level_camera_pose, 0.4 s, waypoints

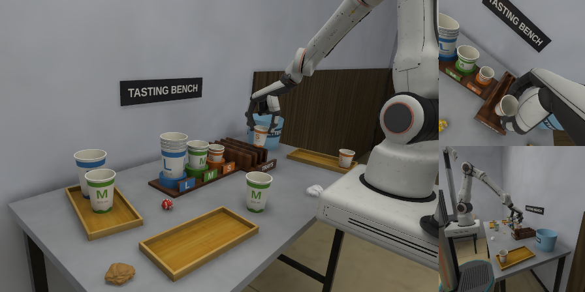R 185 291 1144, 1 100 0, -78 1 62, 54, tips 21 25 177, 34 100 178, 9 100 178, -14 58 86, -31 57 78. Base. Camera 1271, 2 31 95, 100 -7 0
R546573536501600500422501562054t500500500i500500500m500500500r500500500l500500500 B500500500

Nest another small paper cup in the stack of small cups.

R522570532500600499417501556039t501503500i499497500m500497500r500500502l501499502
